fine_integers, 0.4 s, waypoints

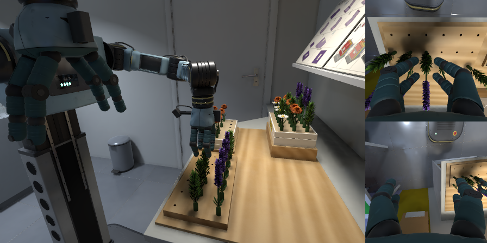R 438 -252 346, 0 0 -100, 0 100 0, 112, tips 19 -66 131, 19 66 131, -19 66 131, -19 -66 131. L 515 64 150, 0 0 -100, -9 100 0, 28, tips 18 22 131, 19 -22 131, -19 -22 131, -19 22 131. Base. Camera 685 -422 413, -41 85 -32, 91 42 -6
43834,-25195,34620,-5,-31404,0,11170,1858,-6588,13114,1857,6572,13121,-1857,6571,13121,-1857,-6573,13120,51498,6438,15022,-1405,31372,33,2787,1820,2239,13101,1857,-2168,13123,-1857,-2152,13083,-1857,2170,13138,0,0,0

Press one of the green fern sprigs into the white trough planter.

43852,-25190,34617,-6,-31401,6,11170,1858,-6583,13116,1857,6567,13123,-1857,6567,13123,-1857,-6567,13123,51618,6455,12599,-1411,31354,17,2230,1836,2050,13154,1857,-2054,13144,-1857,-2105,13161,-1857,2045,13160,-3,-8,1
